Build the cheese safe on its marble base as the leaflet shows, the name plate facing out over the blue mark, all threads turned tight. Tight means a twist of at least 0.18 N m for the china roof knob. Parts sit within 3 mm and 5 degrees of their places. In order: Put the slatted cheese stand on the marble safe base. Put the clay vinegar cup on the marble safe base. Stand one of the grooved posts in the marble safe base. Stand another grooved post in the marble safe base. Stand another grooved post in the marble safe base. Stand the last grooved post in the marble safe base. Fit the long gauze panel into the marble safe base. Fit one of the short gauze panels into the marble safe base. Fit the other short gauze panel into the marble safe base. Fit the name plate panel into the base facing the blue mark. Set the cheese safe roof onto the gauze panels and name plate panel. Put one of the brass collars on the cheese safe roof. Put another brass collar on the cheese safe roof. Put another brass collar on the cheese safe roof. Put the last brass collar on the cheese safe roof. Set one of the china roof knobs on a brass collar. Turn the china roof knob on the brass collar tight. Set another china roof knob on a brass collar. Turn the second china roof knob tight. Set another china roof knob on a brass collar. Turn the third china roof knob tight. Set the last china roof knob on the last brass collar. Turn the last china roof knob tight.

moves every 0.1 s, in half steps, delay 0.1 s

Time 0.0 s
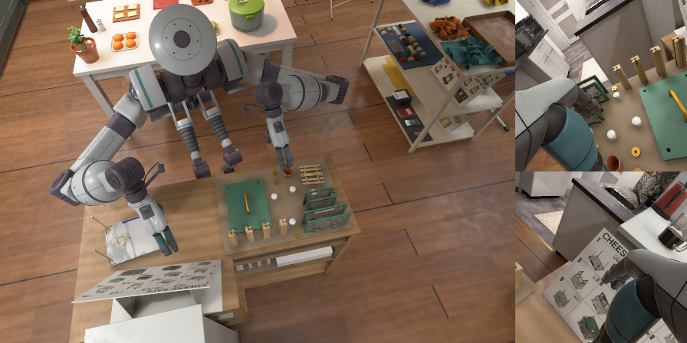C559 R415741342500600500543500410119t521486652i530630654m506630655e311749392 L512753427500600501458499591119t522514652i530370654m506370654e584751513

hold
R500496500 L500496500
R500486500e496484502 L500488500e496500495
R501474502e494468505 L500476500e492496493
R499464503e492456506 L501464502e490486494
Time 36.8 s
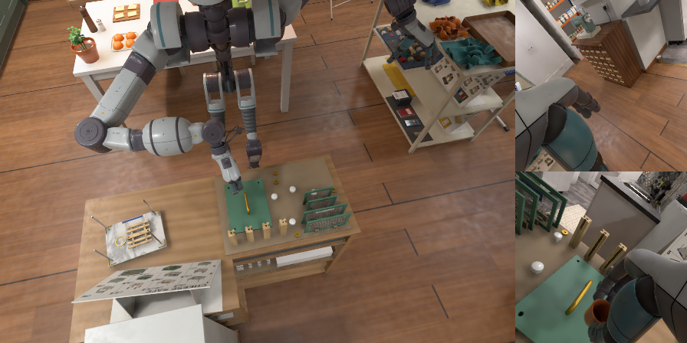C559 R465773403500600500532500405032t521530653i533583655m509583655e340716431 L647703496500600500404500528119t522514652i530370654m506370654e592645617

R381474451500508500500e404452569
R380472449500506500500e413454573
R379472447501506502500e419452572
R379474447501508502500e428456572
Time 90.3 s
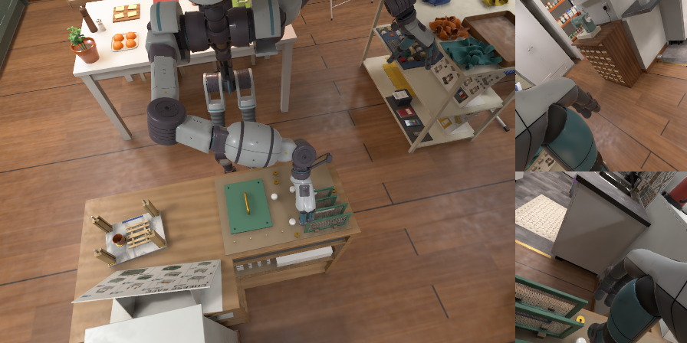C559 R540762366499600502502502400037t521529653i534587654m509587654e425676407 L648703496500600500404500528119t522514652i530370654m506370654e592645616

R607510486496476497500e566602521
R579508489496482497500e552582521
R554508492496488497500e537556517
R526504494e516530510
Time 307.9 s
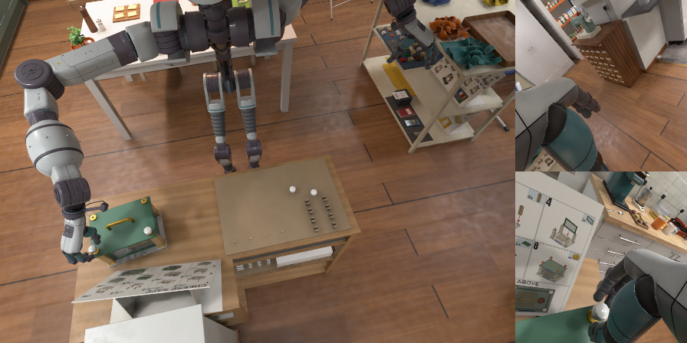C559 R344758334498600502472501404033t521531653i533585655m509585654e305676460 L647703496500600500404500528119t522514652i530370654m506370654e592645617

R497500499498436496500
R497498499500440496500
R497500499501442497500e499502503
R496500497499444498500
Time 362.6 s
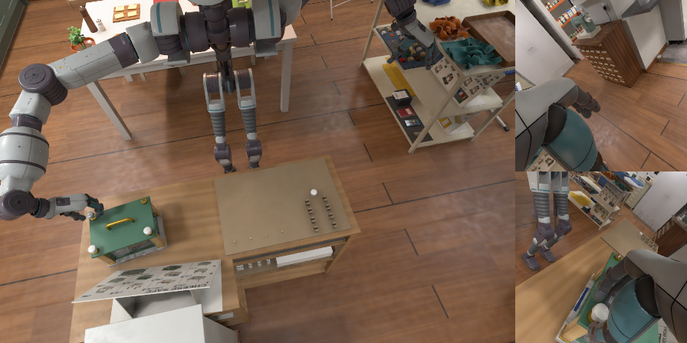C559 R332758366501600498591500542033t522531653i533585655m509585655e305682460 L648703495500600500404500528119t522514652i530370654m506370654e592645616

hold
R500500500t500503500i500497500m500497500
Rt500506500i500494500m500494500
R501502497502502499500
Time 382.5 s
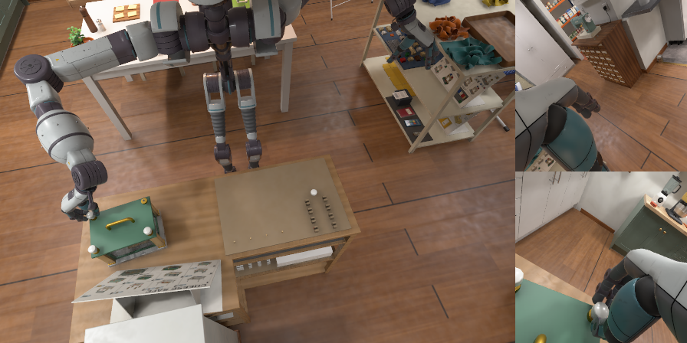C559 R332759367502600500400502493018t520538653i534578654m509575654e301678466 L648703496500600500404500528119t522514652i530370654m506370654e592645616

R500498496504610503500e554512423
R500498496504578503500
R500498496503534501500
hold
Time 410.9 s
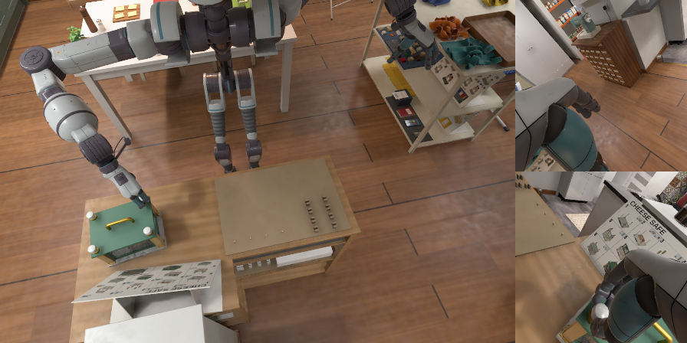C559 R379758383500600500555501417018t520537653i533576654m509575654e291685490 L648703496500600500404500528119t522514652i530370654m506370654e592645617

R500502504500564500500
R500502504500568500500
R502502504501576502500
R502502504501584502500
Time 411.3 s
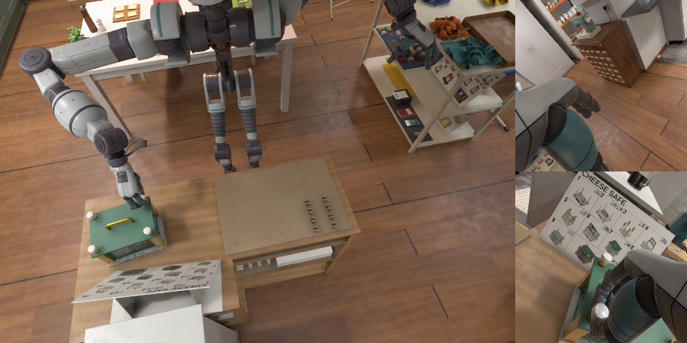C559 R379758383501600501509501400018t521537653i533577654m509575654e291684488 L647703496500600500404500528119t522514652i530370654m506370654e592645616

R502502504501592502500
R504502503501600502500
R504502503502604504500e556514391
R504502503503604505500
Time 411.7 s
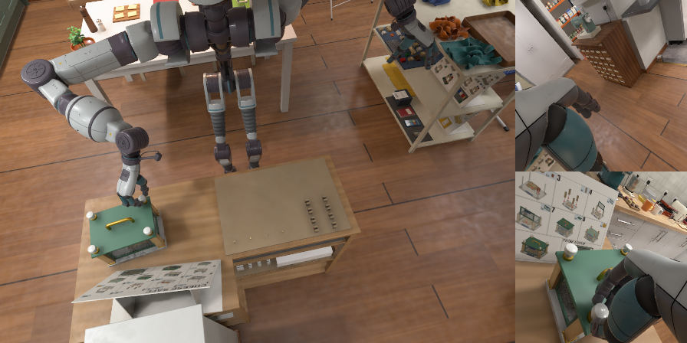C559 R379758383502600500443501418018t521537653i533577654m509575654e297687474 L647703496500600500404500528119t522514652i530370654m506370654e592645616

R503502501503604505500e567518394
R504502500504604503500e567510403
R504502500504602503500e565480413
R504502498504598503500e559456425
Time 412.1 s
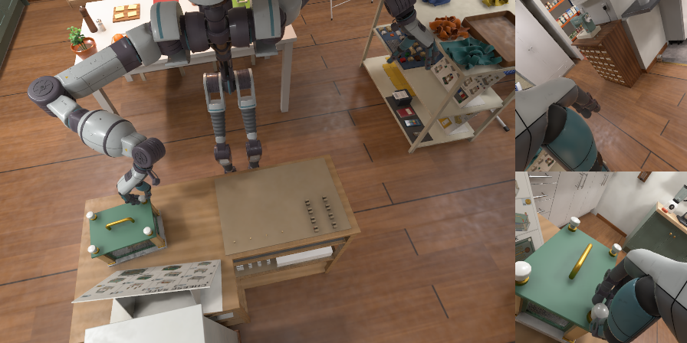C559 R379758383502600500402502480018t521537653i533576654m509575654e309690454 L648703496500600500404500528119t522514652i530370654m506370654e592645616

R502500499504566503500e541462451
R502500499504526503500
hold
Rt502512497m499490496
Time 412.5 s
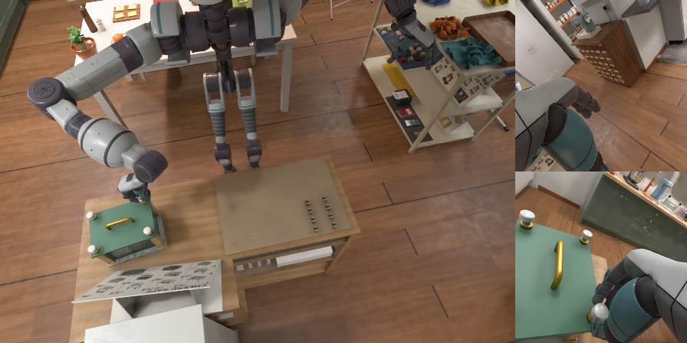C559 R379758383501600500402501518018t521537653i533576654m509575654e317684444 L648703496500600500404500528119t522514652i530370654m506370654e592645616

Rt502510498i499495499m499492497
Rt501504499i500498499m500497499e503492496
R500502500500498500500t499500500i500501500m500501500
R500500500500490500500e495488504
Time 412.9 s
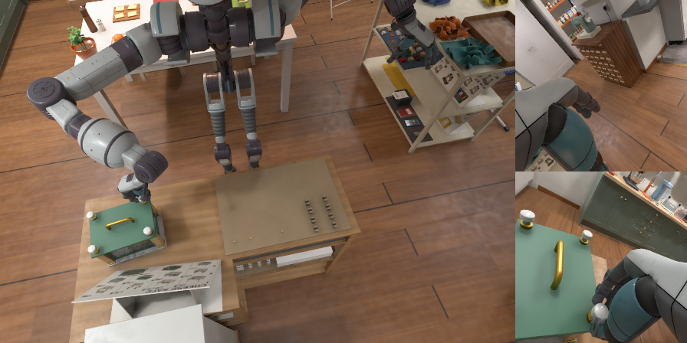C559 R379758383501600501402501517019t521536653i534577654m509575654e317683444 L647703496500600500404500528119t522514652i530370654m506370654e592645617

R500500500500478500500t500499500i500501500m500501500e493488508
R498502501500446500500t500499500i500501500m500501500
R498502501500414500500t500497500i500502500m501503500
R498500501499398498500t500494500i500506500m501509500e444486572
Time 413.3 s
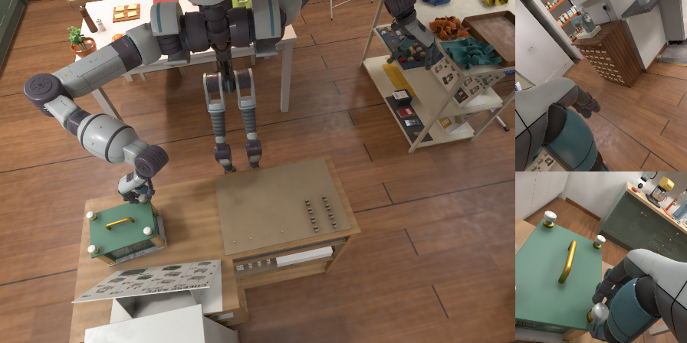C559 R379759383500600501401501489022t521535653i534579654m509577654e315681446 L648703495500600500404500528119t522514652i530370654m506370654e592645616

R499498503499394498500t500495500m500510500
R499498503499394498500t501498500m500506500
R497500504498394496500t501501500m500501500e436502611
R496498502496398497500m500499500
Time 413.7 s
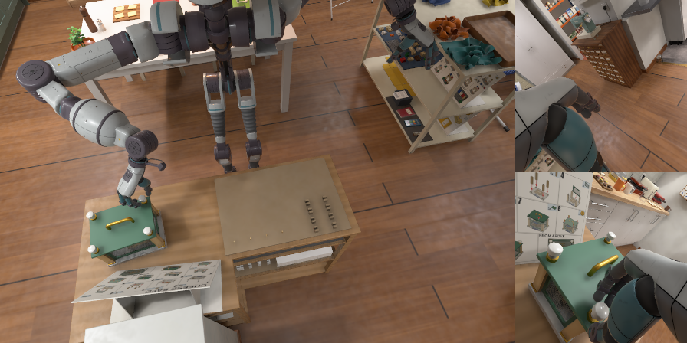C559 R379759384499600503437501422034t521530653i534584654m509586654e303679462 L648703496500600500404500528119t522514652i530370654m506370654e592645617

R498498501496402495500
R497500499497410495500
R496498497498420496500
R497500499498428496500
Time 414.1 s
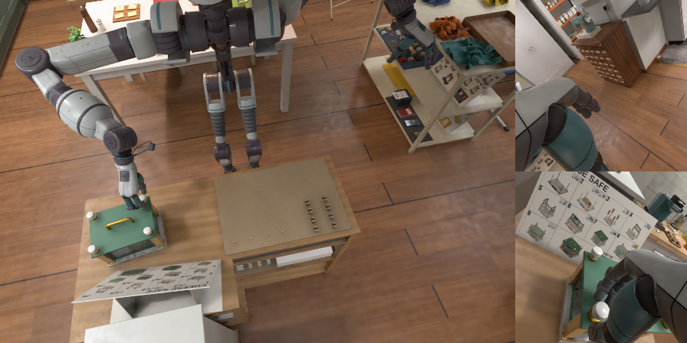C559 R379758384498600501502501400033t521531653i534584654m509585654e293681482 L647703496500600500404500528119t522514652i530370654m506370654e592645617

R497500499500434496500
R497500499500438496500
R497500499500438496500e497494508
R499500498501440497500
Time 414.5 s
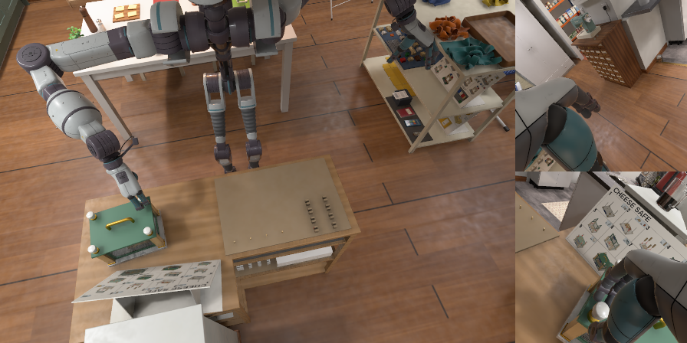C559 R379758384498600500548501413033t521531653i534584654m509585654e291681490 L648703496500600500404500528119t522514652i530370654m506370654e592645617

R498498496501440497500
R499500498501440497500
R499500498501440497500
R499500498502436499500
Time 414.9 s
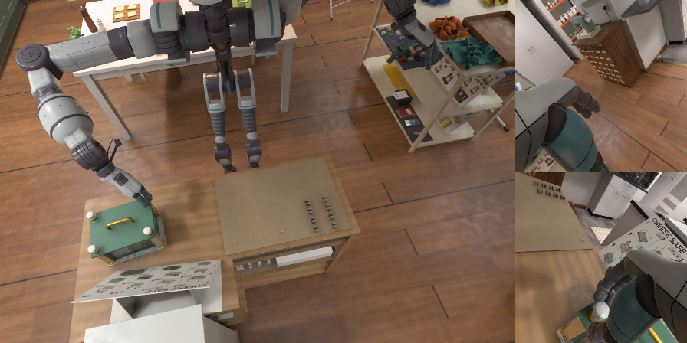C559 R378758383499600499582500442033t521531653i534584654m509585654e291680488 L648703496500600500404500528119t522514652i530370654m506370654e592645616

R501500497502430499500e519494448
R501498497502424499500
R502498499503412501500
R502500499503402501500e546496407
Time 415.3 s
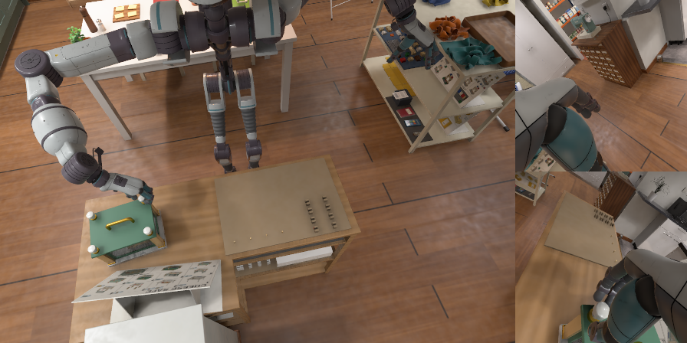C559 R378758383500600498600500492033t521531653i534584654m509585654e295680478 L647703496500600500404500528119t522514652i530370654m506370654e592645617

R504500498504396500500
R503500496504398503500
R502500499504432503500e542496435
hold
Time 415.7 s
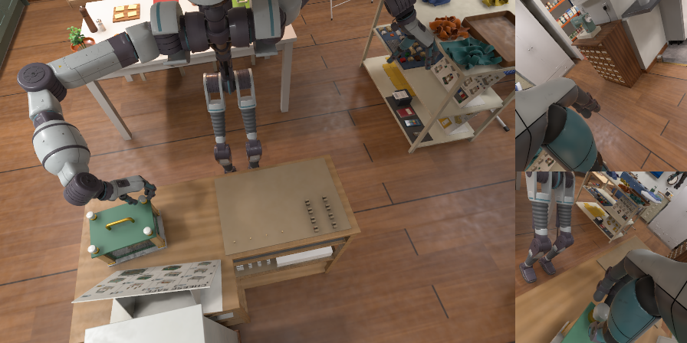C559 R379759383501600498580501560033t521531653i534584654m509585654e305680460 L648703496500600500404500528119t522514652i530370654m506370654e592645616

R499498503503496501500
hold
hold
R501500497t500502500i500499500m500499500
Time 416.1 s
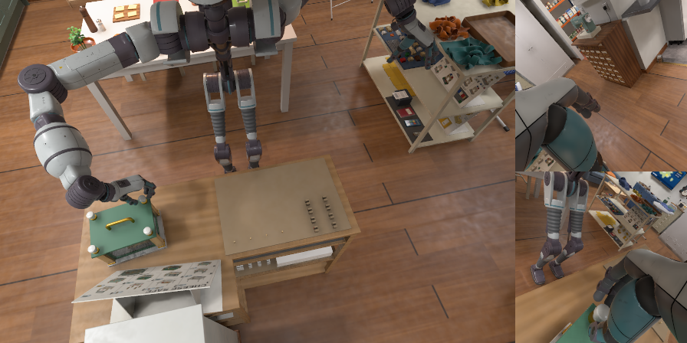C559 R378758383501600499577500564033t521531653i534584654m509585654e307679456 L647703496500600500404500528119t522514652i530370654m506370654e592645616

Rt500506500i500496500m500496500
R501498497500502500500m500495500
R500498500500504500500t500505500i500495500m500495500
R500500500500506500500t500505500i500495500m500495500
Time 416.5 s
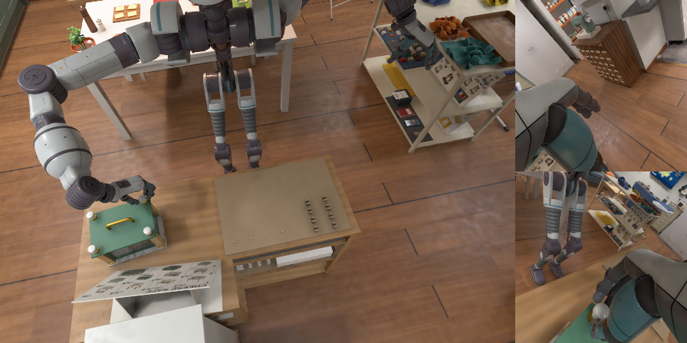C559 R379758383500600499578500563024t522536654i534581654m509581654e307679456 L648703496500600500404500528119t522514652i530370654m506370654e592645616

R500500500500510500500t500500499i500495500m500495500
R500500500500524500500i500495500m500501500
R498502501500542500500t500506498i500499499m500498499
R498502501500570500500t501513498i499498499m499496498e463500560
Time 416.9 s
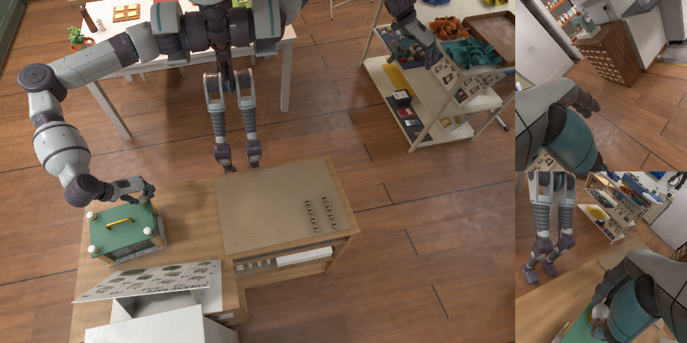C559 R379758383500600499585500552021t521536653i534577655m509579655e306680458 L648703496500600500404500528119t522514652i530370654m506370654e592645617

R498502501500590500500t502517496i499496498m499493497
R498500501499596498500t502515496i499494498
R499500503499592498500t501513496m500493497
R501500502497584499500e467496574
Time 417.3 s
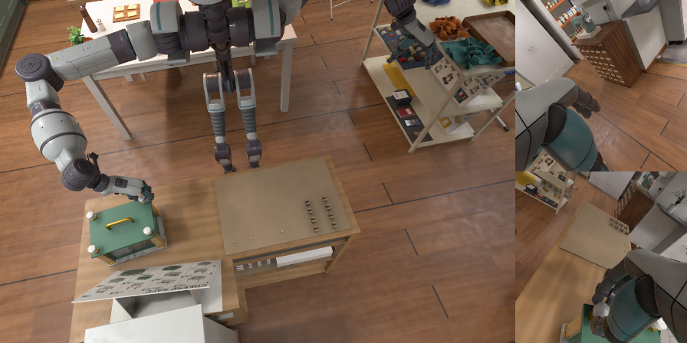C559 R378758383499600501600501491018t521540653i534578654m509579654e298680472 L647703496500600500404500528119t522514652i530370654m506370654e592645617

R500500500497574499500
R500500500496568497500
R500500500497566499500
R500500500497562499500
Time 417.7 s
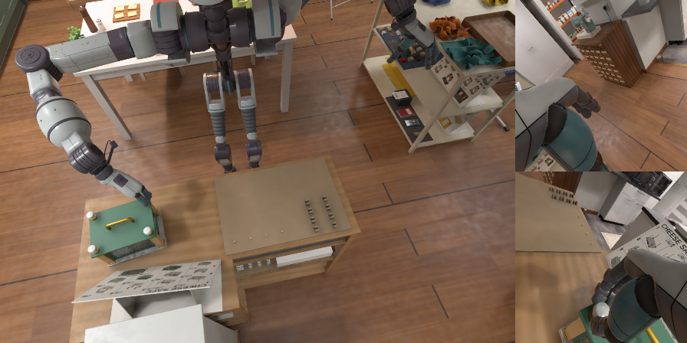C559 R378758383499600501581501441018t521540653i534577654m509579654e292680485 L648703496500600500404500528119t522514652i530370654m506370654e592645617

R500500500498560501500
R500500500498560501500
R499500498498562501500
R499500498498564501500
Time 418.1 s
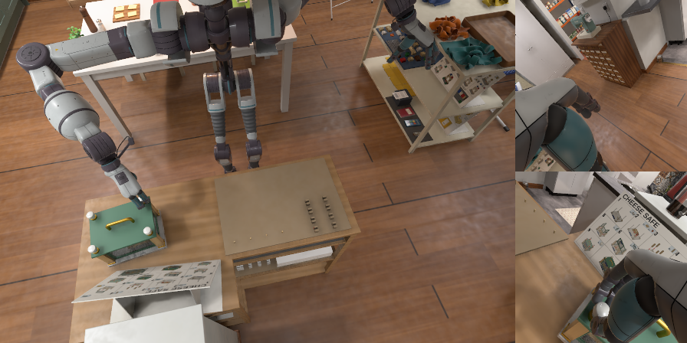C559 R379758384499600501547501412018t522540653i534578654m509579654e291681490 L648703496500600500404500528119t522514652i530370654m506370654e592645617

R499500498498566501500
R499500498500572500500
R499500498500578500500
R499500498501586502500
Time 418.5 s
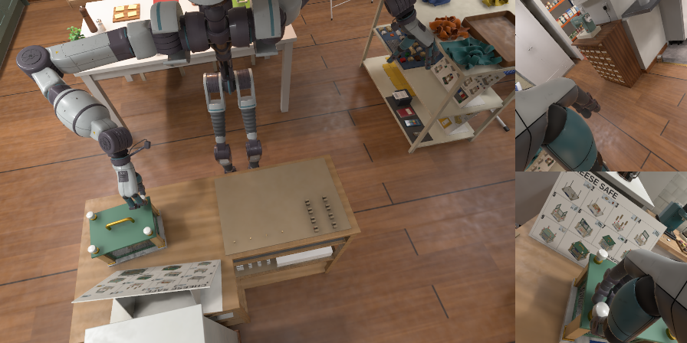C559 R379758384501600501498501400018t522540653i534578654m509579654e292681486 L648703496500600500404500528119t522514652i530370654m506370654e592645616

R499500498501594502500e541494409
R499500498502600504500
R499500498502602504500e560488391
R498502501502604504500e568490392
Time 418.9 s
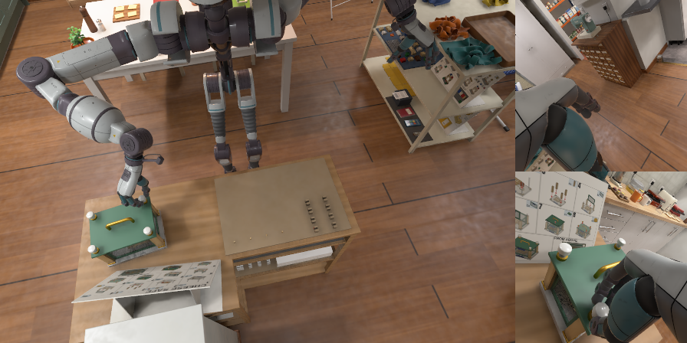C559 R379759383502600501434502425018t522539653i534577654m509578654e299681469 L648703496500600500404500528119t522514652i530370654m506370654e592645617

R498500501503604505500
R498500501504602505500e564510416
R497500499505602502500e559490429
R498500501504580503500e547470446
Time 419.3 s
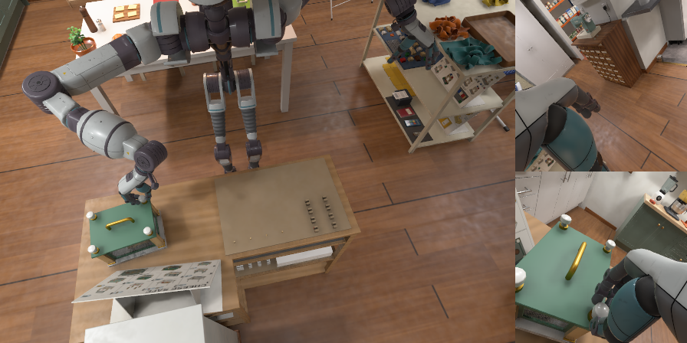C559 R379759383502600500400502490018t522538653i534577654m509577654e312681450 L648703495500600500404500528119t522514652i530370654m506370654e592645616

R499500503504540503500
hold
hold
R497500504502500499500
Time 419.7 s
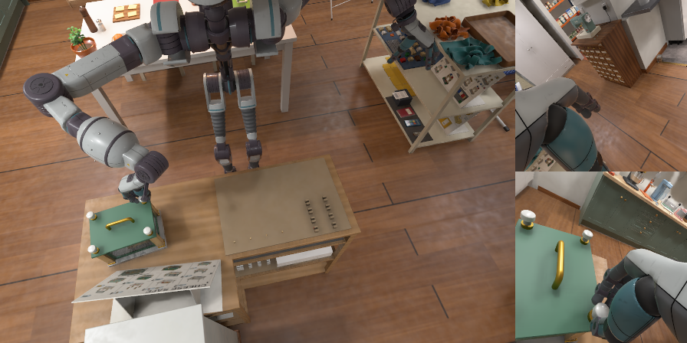C559 R379759383500600500402500518018t521538653i534576654m509577654e318678443 L648703495500600500404500528119t522514652i530370654m506370654e592645616

Rt501507498i499497499m500498499
R498500501502498499500t500501500i500501500m500500501e502484499
R498500501502492499500t500499500m500501500e504472498
R501500502502484499500i500501500e499474503
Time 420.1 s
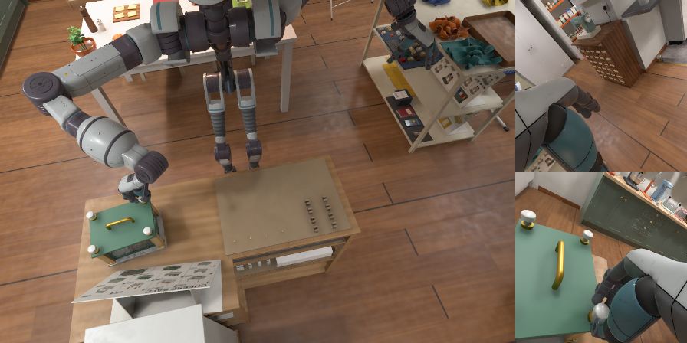C559 R379758383501600500401500517020t521537653i534577654m509578654e318677443 L648703496500600500404500528119t522514652i530370654m506370654e592645616

R501500502502460499500t500500499i500501500m500501499
R498500501500426500500i500502500m500502500e463486542
R499502503499402498500t500495500i500505500m500506500
R500500504499394498500t499495500i500505500
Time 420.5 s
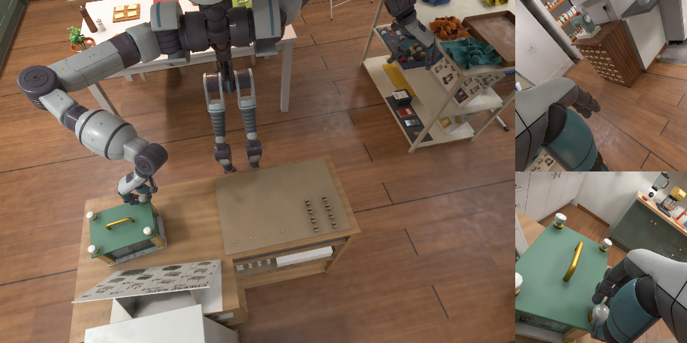C559 R379758383500600501402500478024t522535653i534579654m509580654e315672446 L648703495500600500404500528119t522514652i530370654m506370654e592645616

R500500504499392498500i500504500
R499498503499392498500i500502501m500501501
R499500503498396496500t500500501
R499502503498400496500t500501500i499501500
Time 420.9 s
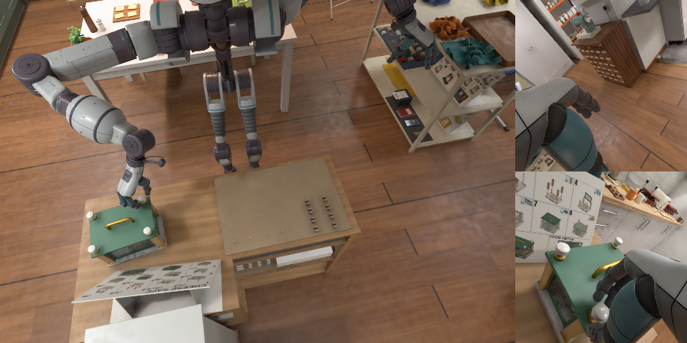C559 R379758383498600502446501416033t521531653i534584655m509585654e302674465 L647703496500600500404500528119t522514652i530370654m506370654e592645617

R498500501498406496500
R498500501498416496500
R498500501499424494500
R500500500500430496500e482500542
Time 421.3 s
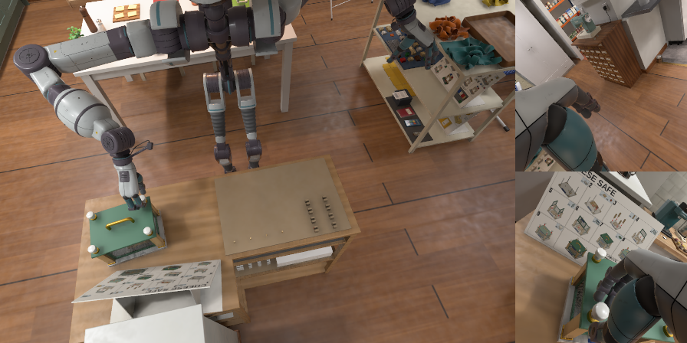C559 R379759384497600501509502400032t521532653i533584654m509585655e293678483 L647703496500600500404500528119t522514652i530370654m506370654e592645617

R497500499500434496500
R499498498500438496500
R499498498500440496500
R499498498501440497500
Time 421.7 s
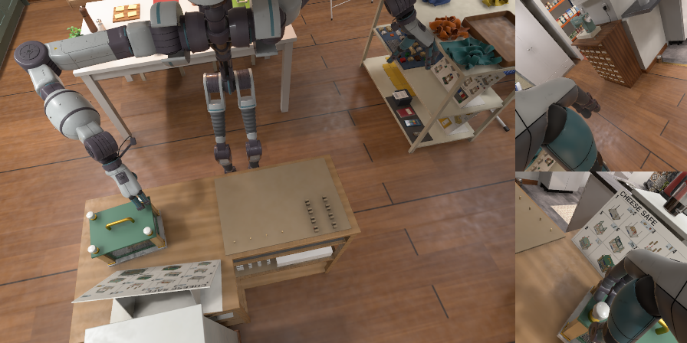C559 R379758384498600501554502416032t521532653i533585654m509585655e291678489 L648703496500600500404500528119t522514652i530370654m506370654e592645616

R499500498501440497500
R500500496501438497500
R500498496501436497500
R501498497501432497500
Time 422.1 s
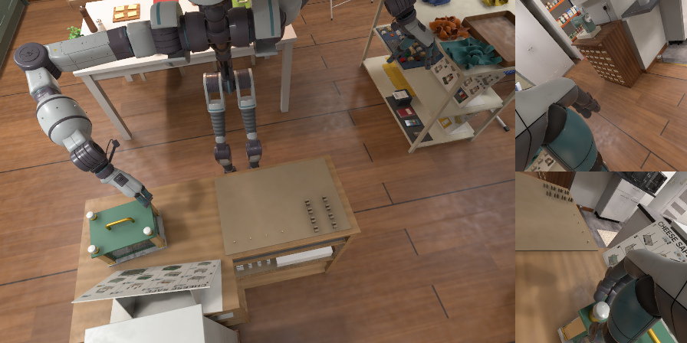C559 R378758383498600500585501448032t521532653i533585654m509585655e292678486 L648703496500600500404500528119t522514652i530370654m506370654e592645616

R502498499501430497500
R502500499502422499500e529492435
R501500497503408501500
R503500496503398501500e551490404
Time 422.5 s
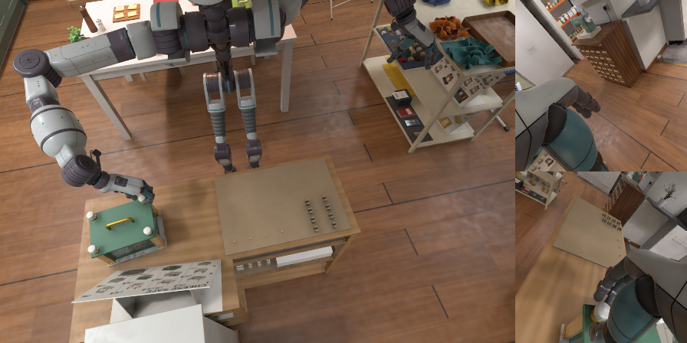C559 R378758384499600499600501500032t521532653i533585654m509585655e296678475 L647703496500600500404500528119t522514652i530370654m506370654e592645616

R503502496503394501500
R503498496504412500500e552492419
R504498498504454500500
R502498499503486501500
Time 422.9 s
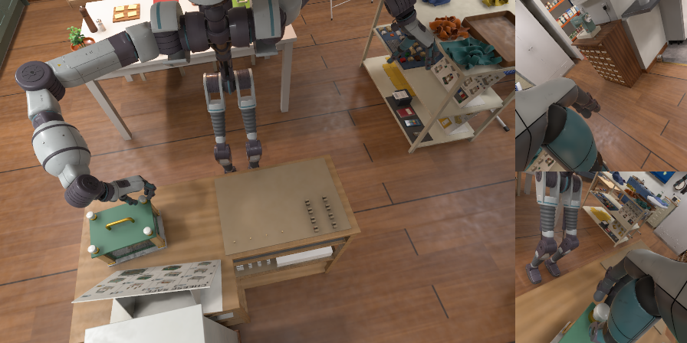C559 R379759383500600499578500562032t521532653i533585654m509585655e306676458 L648703495500600500404500528119t522514652i530370654m506370654e592645616

R500498500
hold
hold
hold
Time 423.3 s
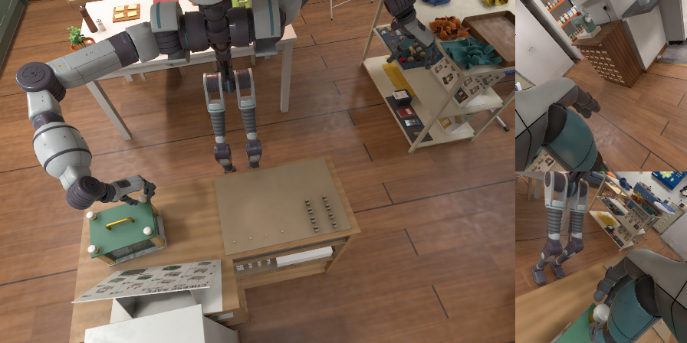C559 R378758383500600500577500564032t521532653i533585654m509585655e308676455 L647703496500600500404500528119t522514652i530370654m506370654e592645617

R502500499
hold
hold
R502500499m500498500
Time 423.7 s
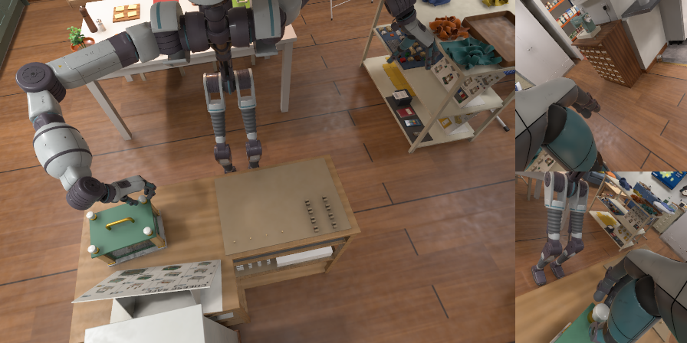C559 R379759383500600500577500564032t521532653i533585654m509585655e308676455 L648703496500600500404500528119t522514652i530370654m506370654e592645616

R501500497500502500500t500504500i500496500m500495500
Rm500495500
R500500500499504498500i500496500m500495500
R500500500499506498500t500503500i500496500m500495500
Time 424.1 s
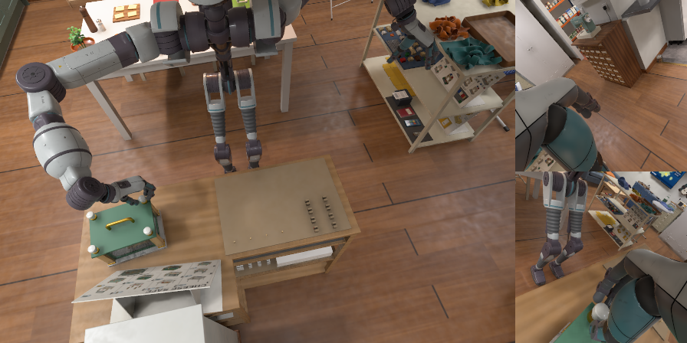C559 R379759383500600500578500563025t521535653i533581654m509580655e308676455 L648703496500600500404500528119t522514652i530370654m506370654e592645616

R500500500500510500500t500503500i500496500m500495500
R500500500500524500500t500503500i500496500m500499499
R500500500500542500500t500499500i500501500m500498499
R498500501500568500500t501505499i500499500m500496499e463500558
